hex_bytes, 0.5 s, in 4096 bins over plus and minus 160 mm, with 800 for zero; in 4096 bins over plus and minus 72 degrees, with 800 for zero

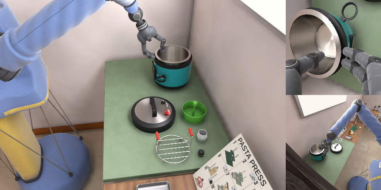R 65 694 1179, 44 90 6, -89 44 -13, 41, tips 0 -32 177, 15 31 178, -15 31 178. Base. Camera 916, -2 66 75, 100 3 0

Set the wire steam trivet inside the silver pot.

81E7836FA80180381EC1080082C7F28007E77F98007E77F9800800800
